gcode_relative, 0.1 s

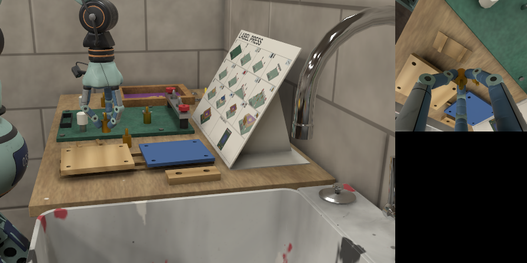R 273 -81 70, 0 -1 -100, 97 24 0, 16, tips 0 -15 147, 14 8 147, -15 9 146. Base. Camera 266 -1184 391, 20 93 -30, 98 -21 1

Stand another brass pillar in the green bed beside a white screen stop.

G91 G1 X-0.7 Y26.7 Z0.4 A0.1 B0.0 C-0.7 S1.7
